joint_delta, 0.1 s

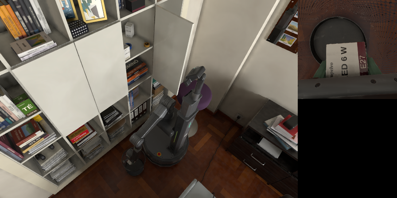R joints -93 117 49 0 11 -1, 98 465 164, 0 6 -100, 100 7 0, 59. Torso joints 318. Camera -512 827 2237, 43 -43 -79, -69 -72 2

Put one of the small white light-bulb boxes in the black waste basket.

R500490514501496499496 T474
